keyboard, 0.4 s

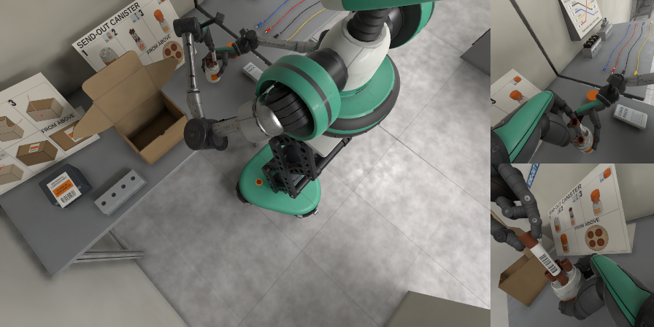R -128 905 736, -40 34 -85, -91 -2 42, 52, tips 16 12 124, 21 77 125, 3 79 126, -13 79 122, -27 74 109. L -114 774 747, 28 96 1, 17 -3 -99, 4, tips 15 -33 124, 16 -60 125, 7 -45 63, -10 -43 56, -22 -42 51. Base. Camera 1846, 2 94 33, 100 -2 0

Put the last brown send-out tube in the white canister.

R> x15 thumb -1 0 0 L> f4 x4
